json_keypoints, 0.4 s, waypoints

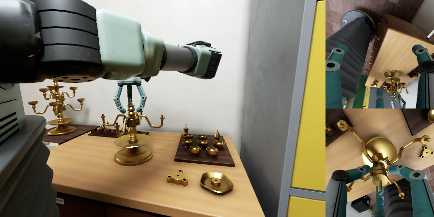R 338 -393 1095, -1 0 -100, -96 27 1, 46, tips 0 -31 147, 27 15 146, -27 15 146. L 429 73 1153, -14 -28 -95, 99 4 -15, 142, tips 0 82 147, 71 -41 147, -71 -41 147. Base. Camera -235 -218 1198, 86 -47 -18, -48 -87 -2
{"right": {"points": [339.2, -393.1, 1215.5, 369.7, -401.6, 1095.1, 306.3, -384.1, 1095.8], "thumb": [0.0, -31.1, 146.7], "index": [26.5, 15.3, 146.1], "middle": [-26.9, 15.5, 146.4]}, "left": {"points": [445.8, 106.0, 1267.1, 509.4, 76.4, 1140.4, 349.4, 69.3, 1165.5], "thumb": [0.0, 82.0, 146.6], "index": [71.1, -41.0, 146.5], "middle": [-71.1, -41.0, 146.5]}, "base": [0.0, 0.0, 0.000]}

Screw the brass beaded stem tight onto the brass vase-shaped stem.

{"right": {"points": [338.6, -392.7, 1215.2, 359.3, -368.3, 1095.0, 316.1, -417.9, 1095.4], "thumb": [0.0, -30.6, 146.0], "index": [26.2, 14.9, 145.7], "middle": [-27.2, 15.7, 146.5]}, "left": {"points": [445.8, 106.3, 1267.3, 509.4, 76.3, 1140.7, 349.4, 69.5, 1165.7]}, "base": [-0.2, -0.2, -0.001]}
